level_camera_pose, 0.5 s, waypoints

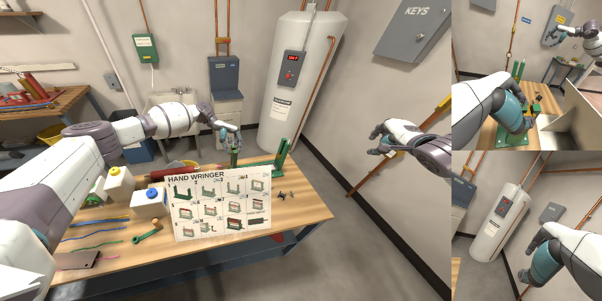R 556 373 428, 19 88 43, 36 -47 81, 23, tips 22 28 153, 22 89 155, 9 54 92. L 40 519 548, 22 67 -71, -95 -2 -31, 14, tips 22 -34 153, 23 -81 154, 9 -55 79. Base. Camera 727, 0 69 72, 100 0 0
R639593357519588543536453581023t500500500i500500500m500500500 L510630387522567429405498469014t500500500i500500500m500500500 B500500500

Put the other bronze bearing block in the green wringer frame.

R639593357519588543536453581024m500501500 L510644387522567429405498469001t503473491i505527490
